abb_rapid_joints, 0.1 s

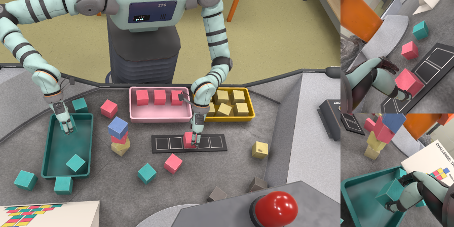R joints 3 83 0 121 74 -56 44, 471 -386 90, 0 0 -100, 98 18 0, 46, tips 13 10 104, 18 68 105, 4 68 105. L joints 52 22 -26 100 49 -103 62, 599 82 74, 1 1 -100, -98 22 -1, 63, tips 13 -2 105, 18 -77 106, 3 -77 106. Torso joints 124. Base. Camera 1037 -256 1031, -49 24 -84, 25 96 13
T_ROB_R: MoveAbsJ [3.2,82.9,0.0,120.6,74.3,-56.2,43.9], vmax, fine, tool0;
T_ROB_R: g_MoveTo 45.5;
T_ROB_R: Set_thumb [13.0,9.8,104.4];
T_ROB_R: Set_index [18.0,67.9,105.1];
T_ROB_R: Set_middle [3.7,68.0,105.2];
T_ROB_L: MoveAbsJ [51.7,21.9,-25.9,99.6,49.3,-102.7,62.2], vmax, fine, tool0;
T_ROB_L: g_MoveTo 62.5;
T_ROB_L: Set_thumb [12.8,-1.6,105.0];
T_ROB_L: Set_index [17.5,-76.6,105.6];
T_ROB_L: Set_middle [3.4,-76.8,105.5];
Set_torso [124.4];
Set_base [0.0,0.0,0.0];

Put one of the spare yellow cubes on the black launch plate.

T_ROB_R: MoveAbsJ [22.8,82.2,-9.7,117.6,80.0,-67.4,50.8], vmax, fine, tool0;
T_ROB_R: g_MoveTo 30.5;
T_ROB_R: Set_thumb [13.0,22.8,102.9];
T_ROB_R: Set_index [17.5,60.4,104.1];
T_ROB_R: Set_middle [3.8,63.4,104.3];
T_ROB_L: MoveAbsJ [50.8,26.6,-23.7,104.5,59.0,-102.3,53.0], vmax, fine, tool0;
T_ROB_L: g_MoveTo 59.8;
T_ROB_L: Set_thumb [12.8,-2.2,105.0];
T_ROB_L: Set_index [17.5,-75.9,105.6];
T_ROB_L: Set_middle [3.3,-74.9,105.5];
Set_base [0.0,-0.1,0.0];
